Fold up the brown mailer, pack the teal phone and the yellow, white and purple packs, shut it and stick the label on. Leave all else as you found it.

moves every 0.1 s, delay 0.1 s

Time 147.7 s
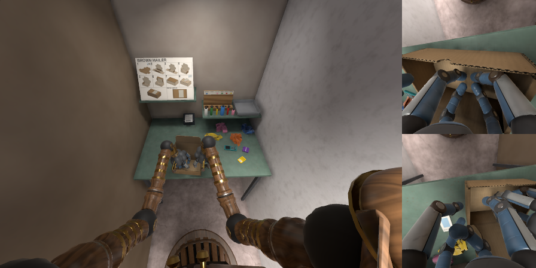C549 R502720376487598515438480576000t500467683i553505689m496476617r473500682e541679269 L470741382534594508427532440020t500518677i521500679m500479679r479500679e439674273 E492547

Rm505496493
Rm505495490
Rm503495491
Rm500499499 Lt500526509
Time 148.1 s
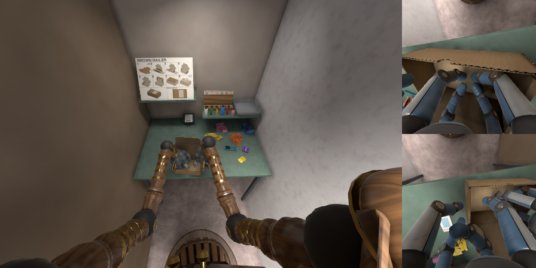C549 R502720376487598515438480576000t500467683i553505689m502473611r473500682e541679270 L470741382534594508427532440020t500518677i521500679m500479679r479500679e439674273 E492547

Rm497502504
Rm496504507
R504497494501500502500t500505496i475495490m498565574r499500497
R511493483502501506500t500501496i479495490m498579573r495500496 Lt500525510
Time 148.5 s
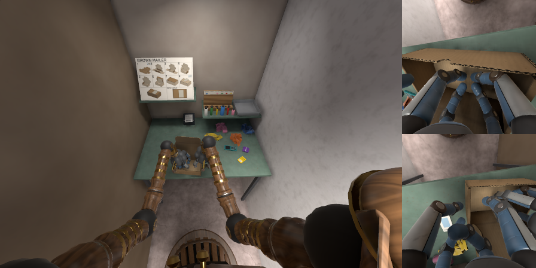C549 R502720376487598515438480576000t500467683i553505689m500473611r473500682e541679269 L470741382534594508427532440020t500519677i521500679m500479679r479500679e439674273 E492547

R518491478503501510500m499593552r495500498
R525490481505501514500m499565512
R529492492506501515500m501511501r498500500
R530496506506501516500m501476496
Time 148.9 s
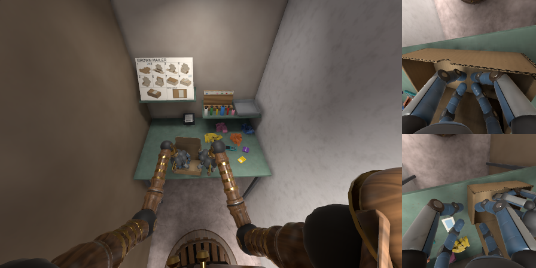C549 R509716369474594521443468576076t500469679i532500679m499565686r469500679e554682259 L470741382535594508427532440020t500519677i521500679m500479679r479500679e439674273 E492547

R521500519505501513500m501465494
R506502529503501508500m501475494
R490502527503501504500
R480502516504502503500
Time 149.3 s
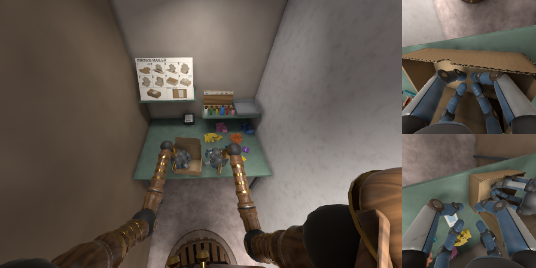C549 R516715376458586528452453574049t500468679i532500679m500537680r468500679e557682257 L470741382534594508427532440020t500519677i521500679m500479679r479500679e438674273 E492547

R475502504505503502500
R474501497506503501500m500499500
R474501497507504500500
R473501502507504499500
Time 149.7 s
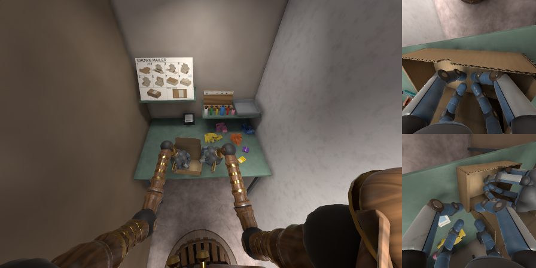C549 R507716380457583535456447572044t500468679i532500679m500532679r468500679e557682256 L470741382534594508427532440020t500519677i521500679m500479679r479500679e439674272 E492547

R475501509507503498500 Lt500524510
R478502515507503498500
R483502519505503498500
R488503520
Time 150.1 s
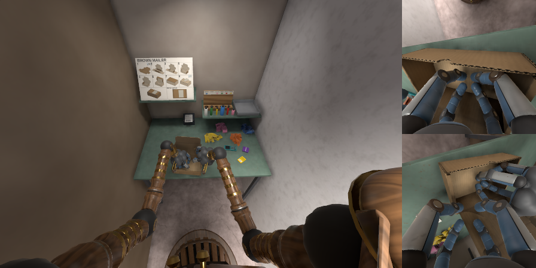C549 R496717385461580546458440568042t500468679i532500679m500530678r468500679e556682256 L470741382534594508427532440020t500519677i521500679m500479679r479500679e439674273 E492547

R493503519m501503501
R497503516m500503501
R499503511
Rr497503502
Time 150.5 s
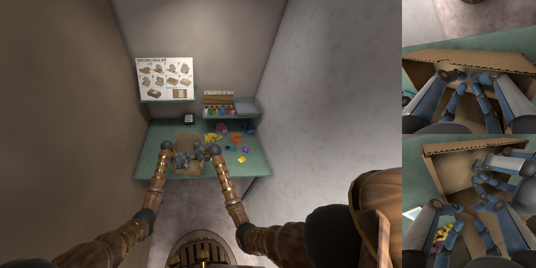C549 R493718393462579548459440568042t500469679i532500679m501530678r471498677e550681262 L470741382534594508427532440020t500518677i521500679m500479679r479500679e439674273 E492547

R501500497m499503501r496504502
R503498487m499503501r495505503
R505497479m499503501
R506496476r496503502
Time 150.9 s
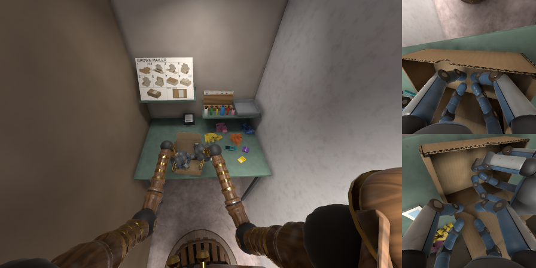C549 R493718391462579548459439568044t500469679i532500679m501532679r470500678e551682260 L470741382534594508427532440019t500518677i521500679m500479679r479500679e439674273 E492547

R505497481m498502501r499499500
R503499491r501498499 Lt500525511
hold
Lt500526510
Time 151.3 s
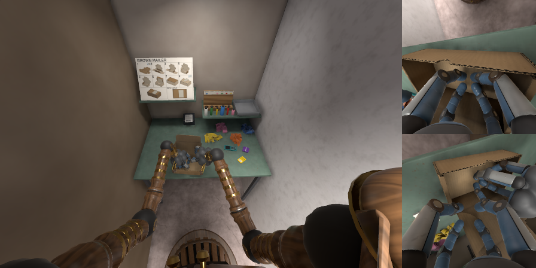C549 R495716384462579548459439568045t500469679i532500679m500533679r467501679e556682255 L470741382534594508427532440019t500518677i521500679m500479679r479500679e439674273 E492547

R500500500500500501500
Rm500499500
hold
R505499490497498500500t500494500i506500500m500506500r494500500 L501506496t500531509i504500500m500496500r496500500
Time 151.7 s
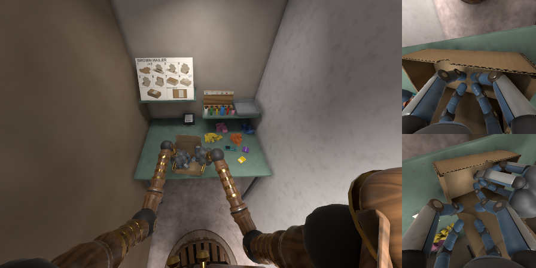C549 R495717384461579548459439568045t500469679i532500679m499533679r468500679e557682255 L470741382534594508427532440019t500518678i521500679m500479679r479500679e439674273 E492547

R514496474494496502500t500488500i511500500m500514499r489500500 L500496497t500538508i510500500m500490500r490500500
R523494464492496502500t500484500i516500500m500521499r484500500e523500485 L499482498499499500500t500539506i511500500m500490500r490500500
R529494463492496500500t500484500i517500500m500522499r484500500 L498469498500497501500t500532503
R535495468494497498500m500511500 L496461493502497502500t500506499
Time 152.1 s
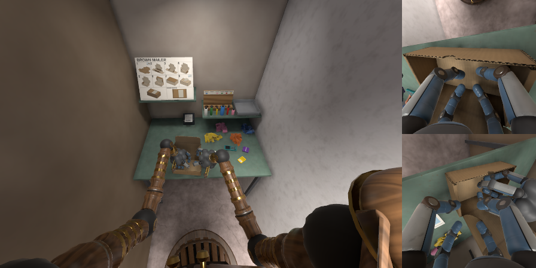C549 R501715374458582540458443571068t500457679i542500679m499545679r458500679e563682249 L470736381534594507427531439056t500547684i528500679m500472679r472500679e439674272 E492547

R543498475497499495500i506500500m500502500r494500500 L492459483504496503500t500481496i501500500
R547500482498500493500 L486464473505496504500t500476495
R549500487498500493500 L478472467507497505500t500482496
R548500497498500492500 L467481472506499505500
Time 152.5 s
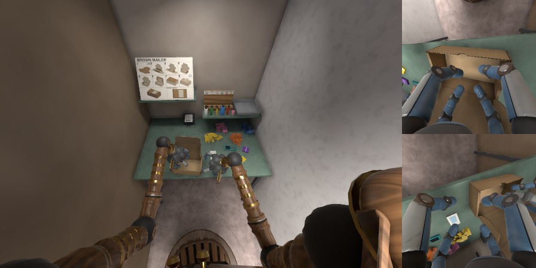C549 R519714363463586535453450573088t500447679i553500679m500555678r447500679e573681241 L466720375529595515429532437052t500540681i532500679m500469679r469500679e438677263 E492547

R545501512498501490500 L456489486503499503500
R537501527498501490500 L448494498501499502500
R528501539498501491500 L446496502501500502500
R522500545499501491500 L446495502501500502500
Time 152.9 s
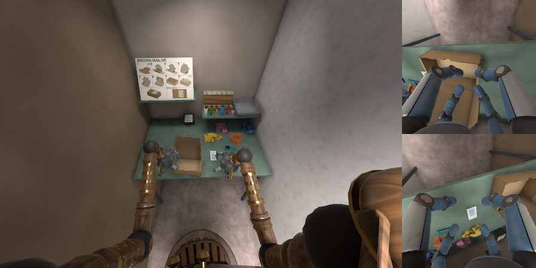C549 R539715368474591533447458574088t500446679i553500679m500554678r447500679e568682246 L448714369524595522429532438044t500532679i532500679m500469679r469500679e436680255 E492547

R518499547499501491500 L447494501501500502500
R517498547499501491500 L448493500501499503500
R518498548499501491500 L449494500501499503500
R518499548500502492500e463482553 L460496500
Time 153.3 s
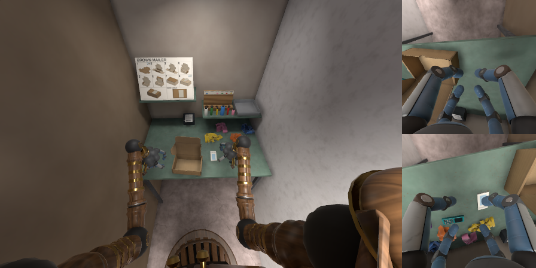C549 R549715388485594531443466575088t500446679i553500679m500554678r447500679e550680267 L425711370521595524428532438044t500532679i532500679m500469679r468500679e433679257 E492547

R517499548500502492500 L482498500
R517500548500501491500
R518501547499501491500
R516509542497501493500
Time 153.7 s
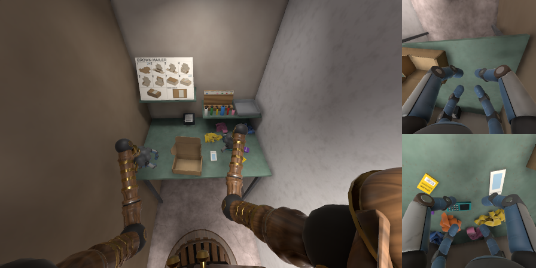C549 R557716409495596529441474576088t500446679i553500679m500554678r447500679e537672289 L414710370520595524428531438044t500532679i532500679m500469679r468500679e431678259 E492547

R512520533494501495500
R507530522491500497500 L500499499
R503536511489500499500
R501529503491500500500
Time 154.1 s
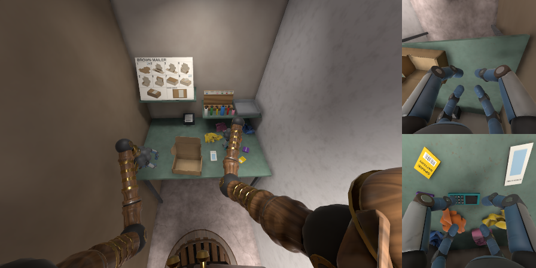C549 R562725424502598518440487579088t500446679i553500679m500554678r447500679e536660309 L414710370519595524428531438044t500532679i532500679m500469679r468500679e430678259 E492547

R501513499
hold
hold
hold
